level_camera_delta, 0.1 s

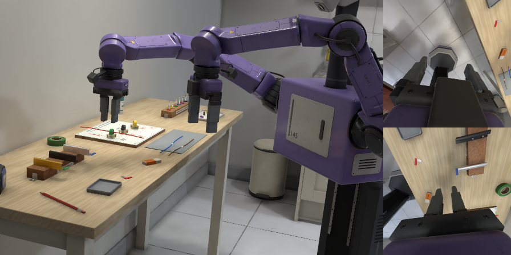R -218 403 1649, 0 100 0, -95 0 32, 24. L 56 343 1425, 0 100 0, -45 0 89, 94. Camera 1353, 2 24 97, 100 -8 0

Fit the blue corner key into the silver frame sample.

done
